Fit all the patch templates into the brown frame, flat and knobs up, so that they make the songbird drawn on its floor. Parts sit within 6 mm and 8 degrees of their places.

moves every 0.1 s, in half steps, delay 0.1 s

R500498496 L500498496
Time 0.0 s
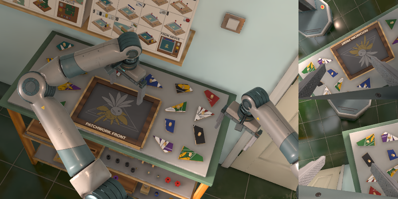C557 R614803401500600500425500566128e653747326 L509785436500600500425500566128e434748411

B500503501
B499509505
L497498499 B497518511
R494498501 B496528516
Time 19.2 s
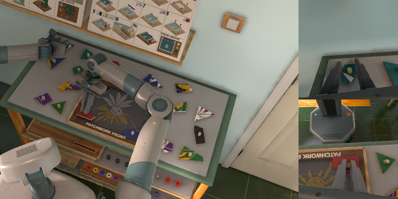C557 R464849451480593469416500554012e540783414 L427852560521557579597500475036e356778453

hold
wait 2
R504498498 L503496497
R506500499 L503494497
L505494498
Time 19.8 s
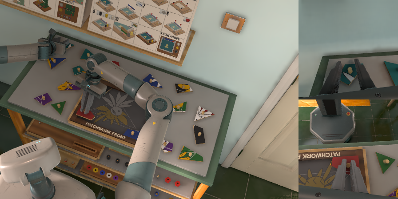C557 R464849451480593468416500554012e540783414 L427852560521558579597500475036e356778453

hold
R503498497 L503496497
hold
hold
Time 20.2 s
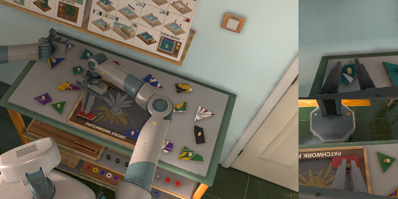C557 R465849451480593468416500554012e540783414 L428852560521558579597500475036e357778453

hold
R504510498 L501502497
R506522499 L502508499
R506532499 L502514499
R504532500 L502516499
R502526499 L502516499
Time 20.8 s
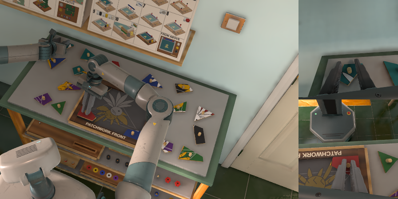C557 R465852451480593468416500554012e541785413 L428853560521558579597500475036e357779453

R501520497 L501512497
R498512495e493504503 L501508497
R495508494 L501506497
L501504497
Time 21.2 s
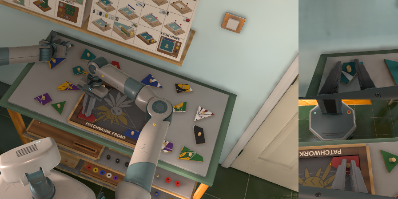C557 R465856451480593468416500554012e541787413 L428856560521558579597500475036e357780453

R498502495500500500511 L501504497500500500463
hold
L501498497
hold
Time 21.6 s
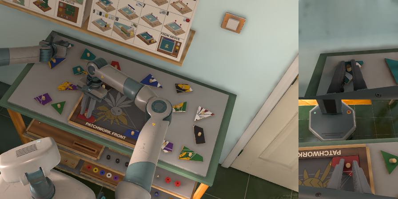C557 R465857451480593468416500554023e540786414 L428857560521558579597500475012e358781454

R501494497 L501492497
R501474497 L501472497
R504450498500502500500 L504450494
R522442490502506499500 L518450477
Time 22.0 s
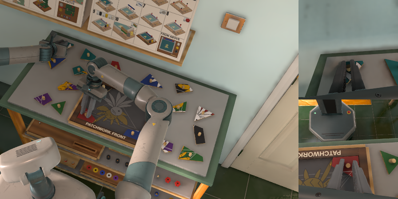C557 R465855451480593468416500554023e540786414 L428855560521558579597500475012e357781454

R546450481505514496513 L538464457
R583462469508524494500 L561482431
R612472461509534491500 L582490410e523492507
R634480453511540491500e636464428 L597490395
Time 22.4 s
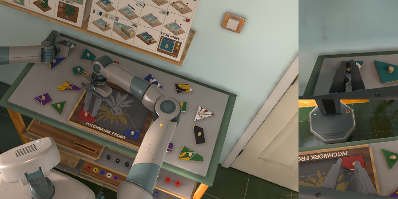C557 R472848448480594473421500561036e548781411 L434850553521558579597500475012e357777453

R646490445510544489500 L606486384
R653494445511546486500 L608484379
R654498444511546486500 L612484377
R654500444510546484500 L612488377
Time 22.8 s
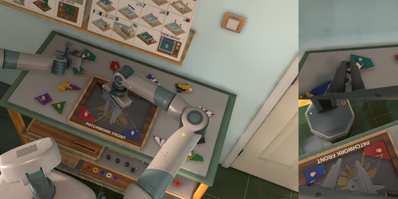C557 R492846441480596483435500576036e570775398 L448849538521557579597500475012e362775455

R654500444509546485500e607480391 L612492377
R656500443508548483500e600482385 L612494377
R656502443505548482500e589482385 L612496377
R655506441505548482500e580490385 L612496377
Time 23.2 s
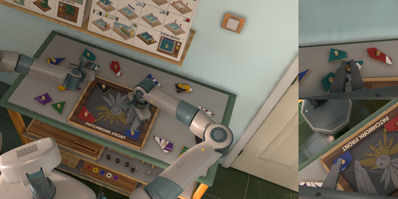C557 R520846432486599494460500592036e589772380 L468848517521558579597500475012e374774458

R652514443503546483500e569498390 L612496377
R643526447503542483500 L603498383
R630534453502538484500 L596498391
R605538460501532487500 L578500410
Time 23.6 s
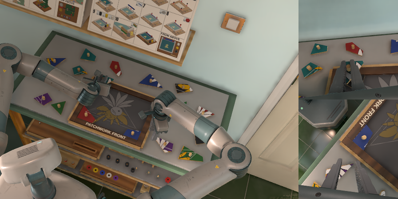C557 R544849423494600499484500599036e601771361 L485847498521558579597500475012e392775460

R580532468501526488500 L561502431
R548522480 L538500457
R524510489
hold
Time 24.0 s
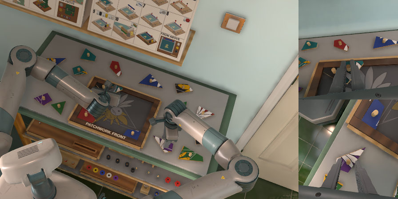C557 R557854419499600500497500600036e606774351 L495848487520558579597500475012e406776460

hold
R497498499499500498500
hold
hold
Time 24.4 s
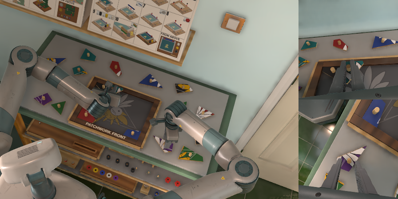C557 R557855418500600500497500600036e607774350 L495848487521558579597500475012e407776459

hold
R496496500 L496500500
R494496501 L494500501
hold
hold
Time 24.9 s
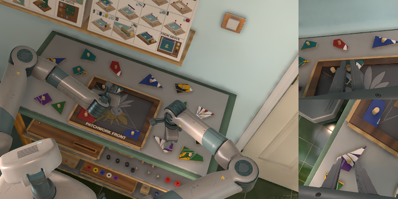C557 R557854419500600500497500600036e607774351 L495848487521558579597500475012e407776459

hold
hold
R497504499 L501510497
R498512501 L502520495e511512500
R498518501e497504508 L502528495e513518501
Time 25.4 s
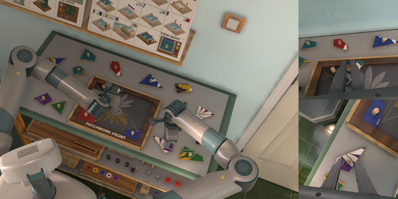C557 R557855419500600500497500600036e606774351 L495849487521558579597500475012e407777459

R498518501e497506508 L503528497e512518501
R497516499 L501524497
R496514500 L497520499
R497512499 L496514502
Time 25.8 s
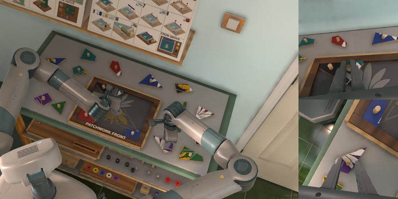C557 R557858419500600500497500600036e606775352 L496853486521558579597500475012e409779459

R497510499 L494508505
hold
R497502499500500500464 L495502502502500499511
R497500499
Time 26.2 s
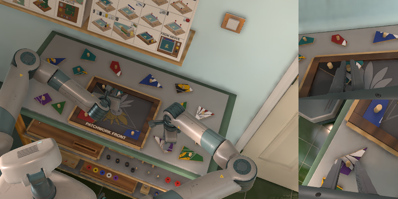C557 R557860419500600500497500600036e606776352 L495855487521558579597500475012e409781460

hold
L497498499500500500500
R497494499 L499494498
R497474499 L499472498
R496450502 L495450498498502501500
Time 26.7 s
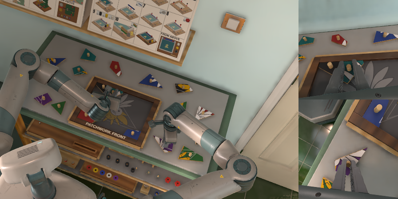C557 R557860419500600500497500600011e606776352 L495855487521557579597500475023e409781460

R483440512500506500500 L477444493493506503500
R467444528500514500500 L453454484485514505513
R443450554500522500500 L424466473475524509500
R424456576500530500500e446468594 L399474465467534510500
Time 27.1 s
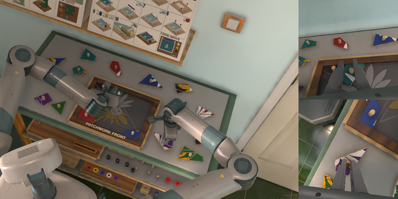C557 R555852421500600500500500600011e605773353 L493848486522560577596501472036e403775460

R408468594500538500500e429470615 L378484454461540515500
R397480603502542499500 L367492448456544520500
R393492607502544499500 L362498442456548524500
R389498609502546499500 L359502441455548527500
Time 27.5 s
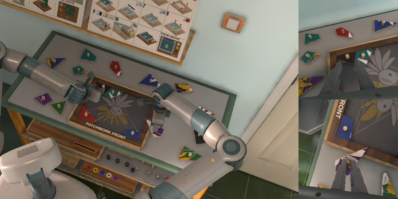C557 R542847434500600499519501598011e596768369 L475845480530575559589501454036e377766457

R390500611502546499500 L358508439459548530500
R392504610502546499500 L361516440459548531500
R397510603503542501500e389508600 L369528443464546532500
R407516595503540501500 L380536449468542532500
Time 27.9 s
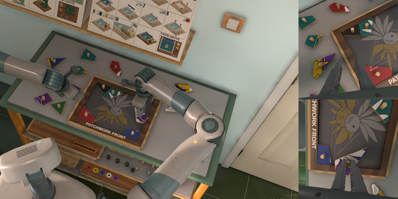C557 R525847452500600499543501590011e580768388 L453847472529590533573501432036e353760448

R423516578503532501500 L402538457475534527500e458506479
R442514561503526501500 L423534466481526522500e475504487
R464508538 L453522477489516514500
hold
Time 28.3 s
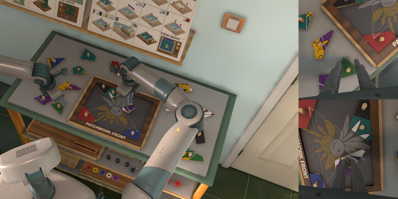C557 R512850466500600499559501581011e565769400 L436853465519597514558500418036e343760443

hold
hold
hold
L499498498
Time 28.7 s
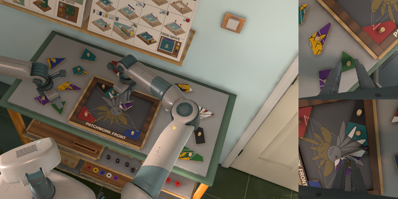C557 R509850468500600500562500579011e562770402 L433854464517598511555500416036e342760443

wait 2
R503498497 L503496497
R505500496
hold
L503498497
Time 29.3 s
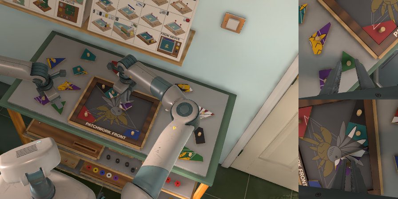C557 R509850468500600500562500579011e562770402 L433854464516598511555500416036e342760443

R503498497
hold
hold
R504508498 L501504497
R504520498500502500500 L502510499
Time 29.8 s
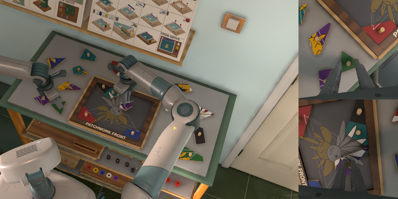C557 R510850468500600500562500579011e563770402 L433854463516598511555500416036e343760443

R505530498 L502514499
R504532498 L502516499
R504526498 L501516497
R501520497 L501514497
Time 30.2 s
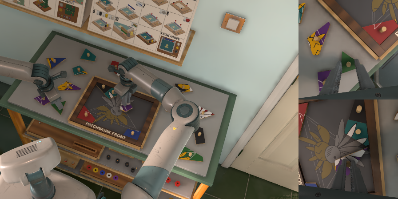C557 R510855468500600500562500578011e563772402 L433857464516598511555500416036e343761444

R499512498 L501510497
R497508497 L501508497
hold
R499502498500500500512 L501502497499500503464
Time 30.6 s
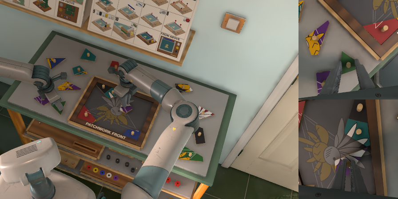C557 R510857468500600500563500578011e563774403 L433859464516598511555500416036e343762444

hold
hold
R501500497 L502498499500500500500
R501494497 L502494499
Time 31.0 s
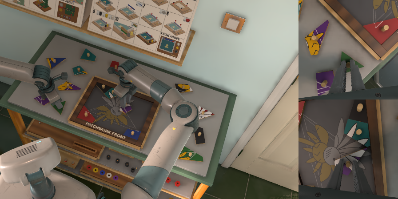C557 R510858468500600500563500578023e562774403 L433859464515598510555500416012e344762444

R501474497 L501474497
R502450499503502501500 L504452498
R507444506508512507500 L513444505500492500500
R514450516515524515513 L527450512500484500500
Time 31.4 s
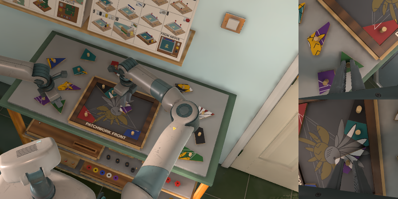C557 R510854469499600500563500578023e563773402 L433855464516598510555500417012e344761444

R525466531525542526500 L548458524500472500500e557466518
R534476546534554533500 L565462532500462500500
R543488557544566535500 L582468540503454501500
R551494565552570533500 L590476545503448501500
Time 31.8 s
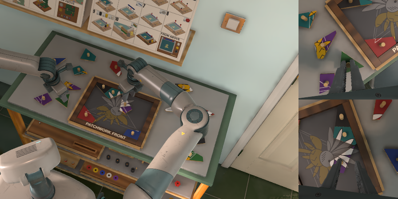C557 R514849474488598516579500562036e571771397 L441848468514598512567499426012e350756446

R556498571557572529500 L594488548502446499500
R563498577559570524500 L596496549502444499500
R570500587559568519500 L596502549502444499500e628492530
R576502595557564514500 L595508550502444499500e628498526
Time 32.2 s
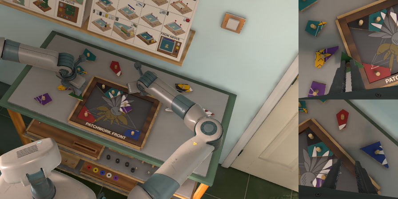C557 R523848486488586549596499526036e583776387 L455847476509598516586500449012e367752451

R581512597549554506500 L589510548502446499500e624504521
R580516595538542502500 L581512545502450499500e610512516
R570518583527528501500 L568512535502458499500e595514512
R556514567515518500500 L554510526502468499500
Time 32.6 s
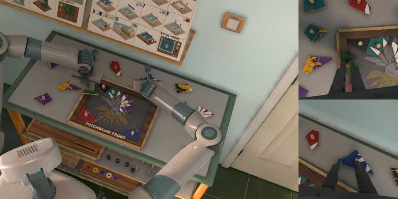C557 R536851501501571571600500498036e585784386 L470849483504598518597500476012e386752454

R536508541 L533506516502480499500
R518502520
hold
hold
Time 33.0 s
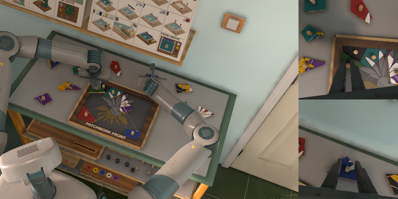C557 R542852508505567574600501492036e583789388 L475850486502598519599500487012e396753455

R500498500502500499500
hold
hold
hold
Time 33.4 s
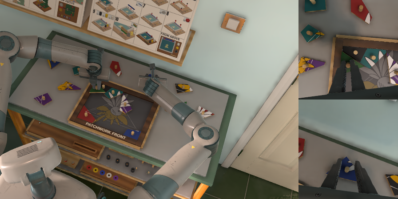C557 R542853509505567574600500492036e583789388 L475850486502598519599500488012e396753455

hold
hold
hold
R497496497 L497498499
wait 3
R499498498
hold
hold
R499504498 L499508494
R499512498 L500518489
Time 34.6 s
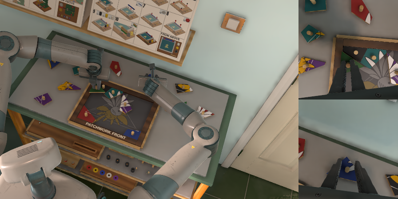C557 R541852509505567574600500492036e583789388 L475850486502598519599500488012e396753455

R499516498 L500528489
R499518498 L501528493
R499516498e493508508 L500524496
R499514498 L501520497
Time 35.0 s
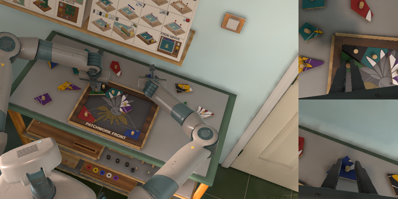C557 R541855509505567574600500492036e582791388 L475854485502598519599500488012e396755456

R499512498 L499514503
R499508498 L499508507e508508503
hold
R499502498500500500463 L498500505500500500511
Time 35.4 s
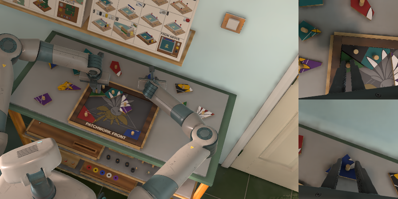C557 R541857509505567574600500492036e582791388 L475857486502598519599500488012e397757456

L498500501
R499500498
hold
R499496498 L499494498
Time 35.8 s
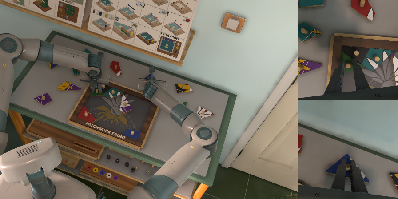C557 R541857509505567574600500492012e582792389 L475857486502598519599500488023e397757456

R499474498 L499472498
R501452493 L498450501502500499500
R507446477500490500500 L488446508513500499500
R514458454500480500500 L477454517527500497513
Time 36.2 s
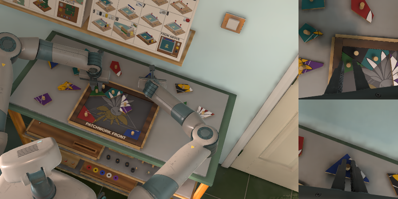C557 R542854508505567574600500493012e582790388 L475853487502598519599500488023e396756456

R526470427500468500500 L462468537544500496500e467462486
R537476402500460500500e581468402 L451478557556500492500e453486493
R546480383500454500500e585462383 L446488586562500492500e446518502
R549486370500454500500e583462373 L448498609562500492500e440558514
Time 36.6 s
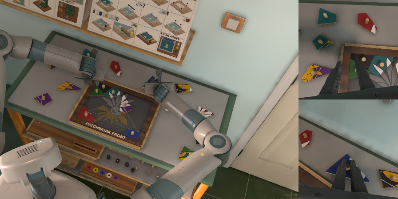C557 R546849497493567574600500509012e592786378 L469848493505591541599500488036e391750454

R549490366501456502500e575466370 L453500631556500492500e449578518
R550494363499462503500 L461502643548500494500
R552494362499468503500 L469502650535500495500
R552494362500474500500 L477508649527500497500
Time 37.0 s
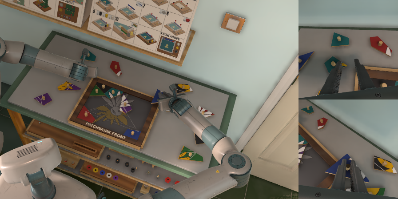C557 R554848476476567571595500532012e604780357 L462848514508575566599500488036e382759456

R551500370500480500500 L483516643519500498500
R546508378500486500500 L487520631513500499500
R538514400500490500500e522512407 L492520609
R528516421 L495512586
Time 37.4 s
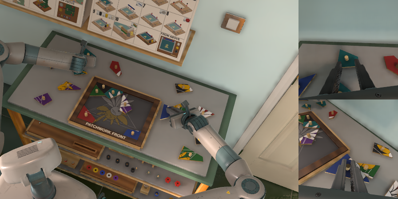C557 R563848456469567568591500541012e612780336 L460851536509568573599500488036e382767458

R515510451 L498506554
L498502529502502499500
hold
hold
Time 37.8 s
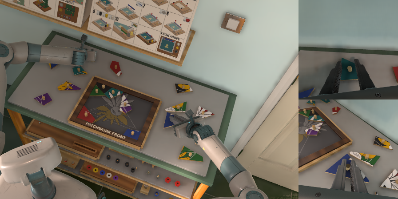C557 R565850449468567567590500543012e614781326 L459853545509568573599500488036e385770459

R498498496
hold
R499500498 L498500496
R497510499 L499504498
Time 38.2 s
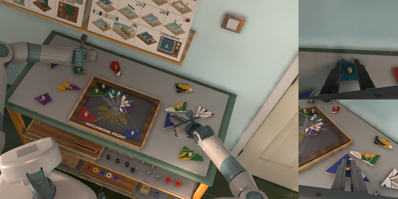C557 R566850448468567567590500543012e614781325 L460852545509567573599500487036e385771459

R497520499 L499510498
R497528499 L500514500
R499528498 L499516498
R499526498 L499516498
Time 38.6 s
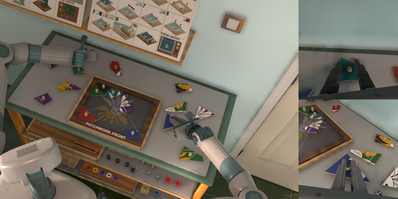C557 R566853448468567567590500543012e614782326 L460854545509567573599500487036e385771459

R499520498 L499514498
R497512499 L499510498
R497506499 L499508498
hold
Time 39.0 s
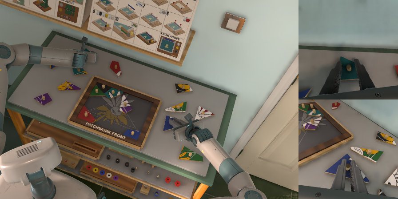C557 R566857448468567567590500543012e614784327 L460857545509567573599500487036e386773459

R497502499500500500511 L499502498500498500464
hold
hold
L497500499
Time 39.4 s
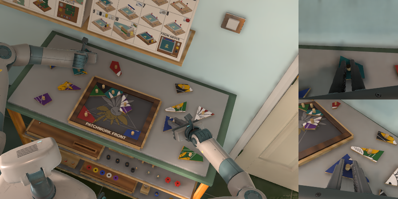C557 R566857448468567567590500543023e614784327 L460857545509567573599500488012e386774460

R499494498 L497496499
R499472498 L497474499
R499450498497498499500 L494452496
R497440499489494494500 L478450481
R497442497477488488513 L457464462e443490491
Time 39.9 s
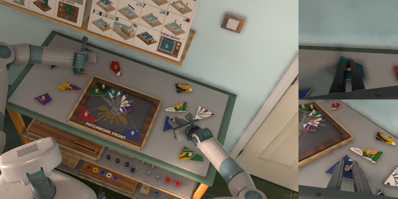C557 R566855448468567567590501543023e614783326 L460855545509567574599500488011e386772459

R495452498463480477500e482440572 L429476440500494500500e419498486
R494464496451472469500e470428603 L406478422500488500500
R495476494441466461500e455418630 L388480408500480500500
R496488491436464456500e441422647 L379486397500474500500
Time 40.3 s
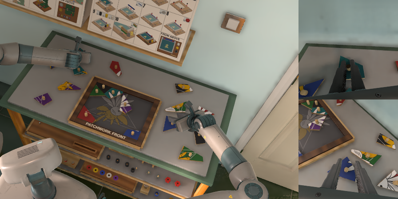C557 R566847448469580552586500551036e612776334 L451850538507567574600500490011e374770457

R500502489436464450500e426428658 L372492391500464500500
R502512490439464446500e413438662 L371496389500456500500
R503526492445464446500e407454654 L376500396500448500500
R506534493450466448500 L387506404501446502500
